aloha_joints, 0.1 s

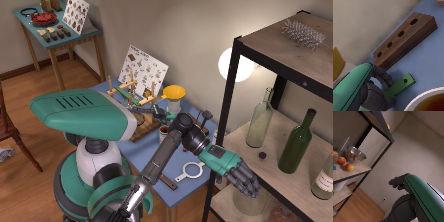R joints 27 142 21 130 -87 100 -85, 316 -358 1379, 22 -43 -88, 40 -78 48, 96, tips 15 -12 123, 21 106 124, 4 106 125, -13 107 122, -28 104 102. L joints 45 49 -65 46 55 -22 19, 563 506 739, 3 12 -99, -98 -17 -5, 22, tips 15 -28 124, 24 -65 125, 7 -65 126, -10 -40 66, -21 -39 59. Torso joints 326. Base. Camera -65 -680 2045, 34 67 -66, 89 -45 1
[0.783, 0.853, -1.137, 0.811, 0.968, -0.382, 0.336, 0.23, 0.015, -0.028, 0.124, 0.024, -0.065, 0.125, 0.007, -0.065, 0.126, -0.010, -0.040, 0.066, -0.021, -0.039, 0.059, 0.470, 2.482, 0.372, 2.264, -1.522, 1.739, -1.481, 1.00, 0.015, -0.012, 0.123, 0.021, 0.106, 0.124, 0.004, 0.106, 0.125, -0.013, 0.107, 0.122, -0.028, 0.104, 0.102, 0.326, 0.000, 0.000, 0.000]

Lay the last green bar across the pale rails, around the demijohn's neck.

[0.785, 0.840, -1.138, 0.787, 0.979, -0.372, 0.320, 0.06, 0.016, -0.032, 0.123, 0.023, -0.064, 0.124, 0.007, -0.063, 0.125, -0.010, -0.040, 0.065, -0.021, -0.039, 0.059, 0.468, 2.483, 0.374, 2.263, -1.521, 1.739, -1.480, 1.00, 0.015, -0.012, 0.123, 0.021, 0.106, 0.124, 0.004, 0.106, 0.125, -0.013, 0.107, 0.122, -0.028, 0.104, 0.102, 0.326, 0.000, 0.000, 0.000]
